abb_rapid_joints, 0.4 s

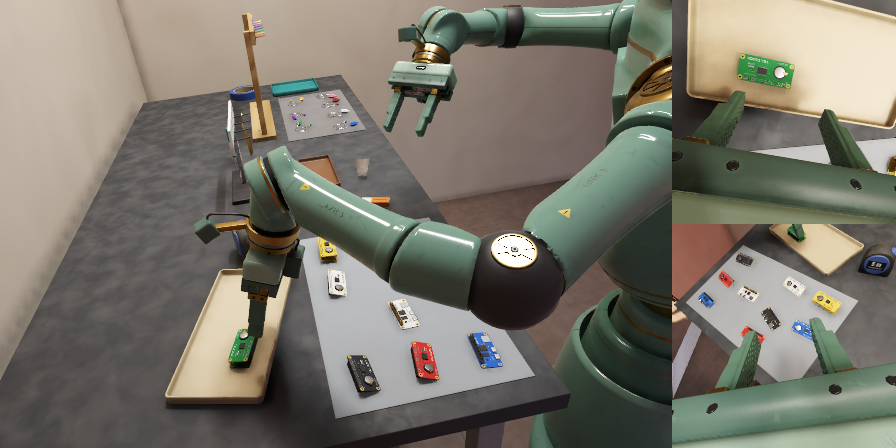R joints 99 21 -79 102 -103 56 -20, 493 112 209, 8 78 -62, 100 -10 0, 52. L joints 70 65 -50 86 99 -103 68, 575 486 67, 24 9 -97, 36 -93 0, 78. Torso joints 228. Camera 197 895 537, 43 -73 -53, -89 -45 -9
T_ROB_R: MoveAbsJ [98.9,21.1,-79.0,102.2,-102.8,56.3,-19.9], vmax, fine, tool0;
T_ROB_R: g_MoveTo 52.5;
T_ROB_L: MoveAbsJ [70.0,64.7,-50.2,85.6,99.4,-103.4,68.1], vmax, fine, tool0;
T_ROB_L: g_MoveTo 77.7;
Set_torso [228.0];

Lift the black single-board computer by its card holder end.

T_ROB_L: MoveAbsJ [71.5,65.6,-54.9,102.6,108.6,-112.8,87.1], vmax, fine, tool0;
